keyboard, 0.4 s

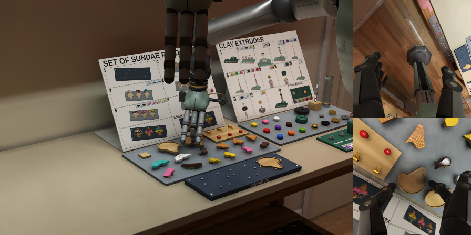R 86 716 1744, 0 100 -1, -19 -1 -98, 71, tips 0 -45 145, 23 100 131, 0 43 146, -23 101 131. L 24 258 934, 0 100 0, 4 0 100, 126, tips 0 76 145, 23 -74 147, 0 -74 147, -23 -74 147. Base. Camera 765, 1 36 93, 100 -4 0

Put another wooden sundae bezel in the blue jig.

R> a3 f12 w4 l1
